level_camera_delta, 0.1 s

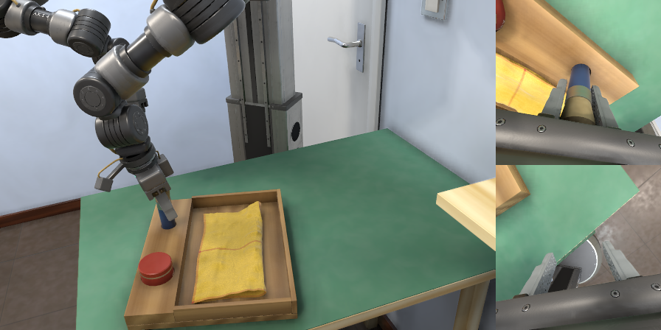R -337 468 1015, 5 98 -21, -97 9 21, 70. L -213 522 769, 22 97 11, -43 0 90, 35. Camera 601, -4 49 87, 100 9 0

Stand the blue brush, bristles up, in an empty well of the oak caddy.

R500500500 L500505500500500500491
